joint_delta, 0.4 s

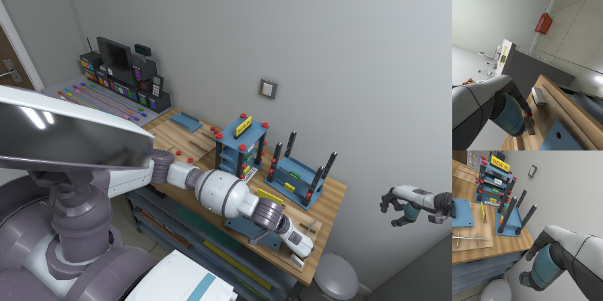R joints 123 75 -115 83 122 -51 -47, 710 -553 205, 1 1 -100, 74 67 1, 16, tips 22 32 153, 23 84 155, 9 54 92. L joints 76 9 -87 104 33 -54 -11, 539 -323 43, 52 -9 -85, 16 99 0, 1, tips 21 -42 153, 24 -72 155, 9 -54 86. Torso joints 513. Base. Camera 16 -265 890, 66 34 -67, 50 -86 5

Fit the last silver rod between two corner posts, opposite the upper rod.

R500500500500500500500499t500500500i500501500m500500500 L518499514518521476502499t502488497i502512496m500500494 B500500500
